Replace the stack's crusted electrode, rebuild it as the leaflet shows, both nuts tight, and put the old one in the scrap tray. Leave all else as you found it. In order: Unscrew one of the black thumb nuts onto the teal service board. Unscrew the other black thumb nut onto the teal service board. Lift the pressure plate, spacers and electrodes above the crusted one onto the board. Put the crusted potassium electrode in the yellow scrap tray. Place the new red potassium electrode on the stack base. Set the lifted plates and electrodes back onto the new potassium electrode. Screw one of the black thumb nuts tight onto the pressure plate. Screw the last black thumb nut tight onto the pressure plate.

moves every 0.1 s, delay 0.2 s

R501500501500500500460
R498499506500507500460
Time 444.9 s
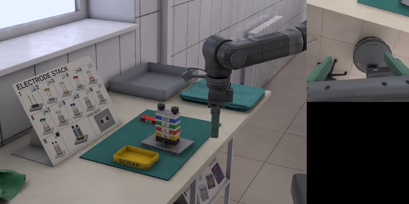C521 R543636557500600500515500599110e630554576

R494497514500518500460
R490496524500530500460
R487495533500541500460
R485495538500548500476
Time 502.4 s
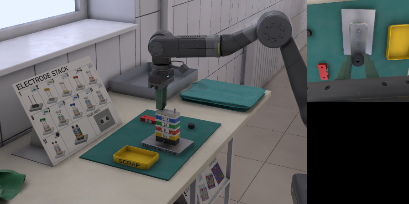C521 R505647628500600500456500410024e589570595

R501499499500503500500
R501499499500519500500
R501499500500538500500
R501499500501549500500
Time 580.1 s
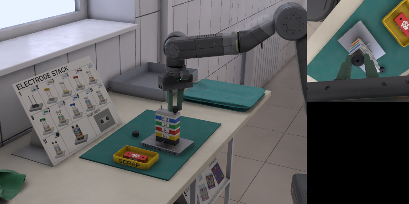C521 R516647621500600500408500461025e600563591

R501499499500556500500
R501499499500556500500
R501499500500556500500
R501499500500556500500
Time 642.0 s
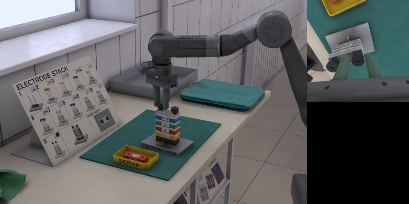C521 R505647628500600500428500570033e589570595

R501499499501443500500
R501499500501444500500
R501499500500448500500
R501499500500456500500
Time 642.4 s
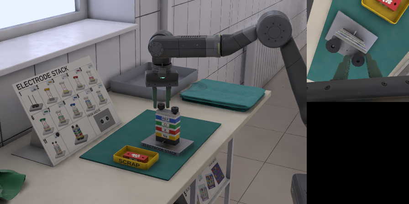C521 R505647628500600500402500479033e589570595

R501499499500474500500
R501499499500491500500
hold
hold
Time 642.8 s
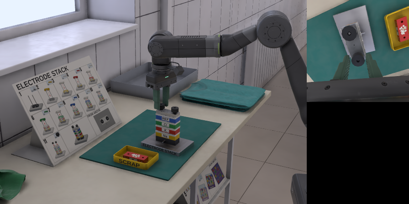C521 R505647628500600500433500426033e589570595

R501500500500500501494
hold
R501499500
hold
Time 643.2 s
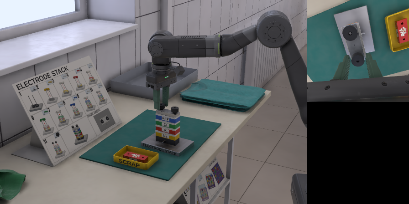C521 R504647628500600500434500425033e589570595

R501499500500501500494
hold
R501499500500501500494
R501499500500506500500
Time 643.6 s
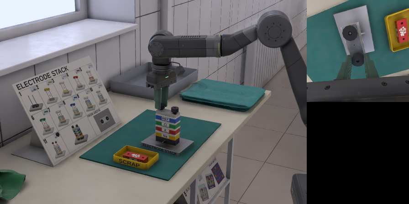C521 R504647628499600500434500425025e589570595

R501499500500513500500
R501499500500526500500
R501499500500539500500
R501499500499549500500
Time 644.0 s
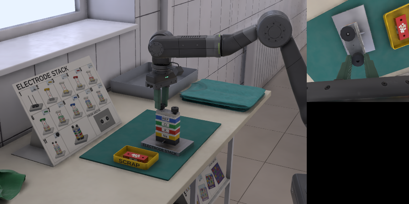C521 R504647628500600500429500430024e589570595

R501499500499554500500
R501499500500555500500
R501499500500556500500
R501499500499556500500
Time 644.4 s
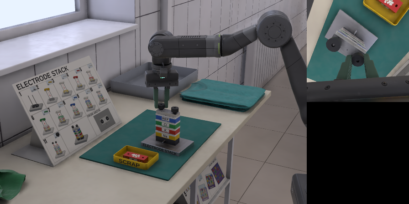C521 R504647628500600500400500496024e589570595

R501499500499556500500
R501499500500556500500
R501499500500556500500
R501499500499556500500
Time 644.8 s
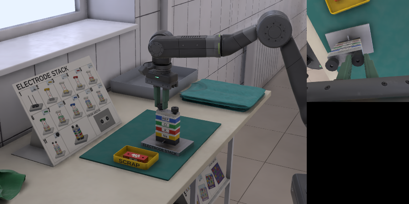C521 R504647628500600500424500565024e589570595

R501499500499556500500
R501499500499556500500
R501499500499556500500
R501499500499556500500
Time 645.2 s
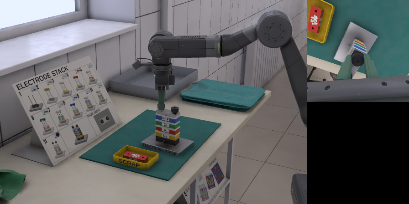C521 R504647628500600500510500600024e589570595

R501499500499556500500
R501499500500556500500
R501499500500556500500
R501499500500555500500
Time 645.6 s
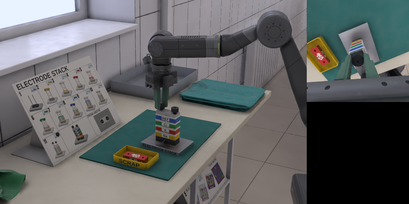C521 R504647628500600500575500566024e589570595

R501499500500555500500
R501499500500556500500
R501499500500556500500
R501499500500556500500
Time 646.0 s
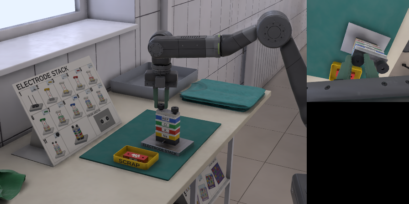C521 R504647628500600500597500477024e589570595

R501499500500555500500
R501499500500551500500
R501499500500544500500
R501499500500526500500
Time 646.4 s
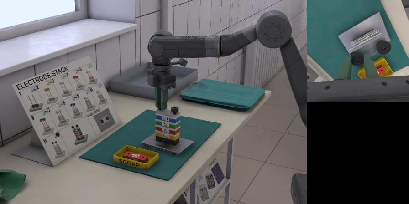C521 R504647628500600500547500412024e589570595

R501499500500509500500
hold
hold
R501499500500500500510
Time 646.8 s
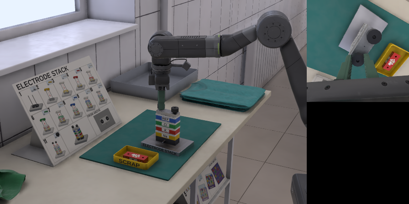C521 R504647628500600500506500400024e589570595

R501499500500500500509
hold
hold
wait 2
R501500499500497500500
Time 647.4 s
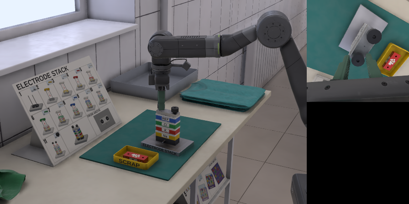C521 R504647628500600500506500400033e589570595

R501500499500482500500
R501499500500465501500
R501499500500454501500
R501499500500449500500
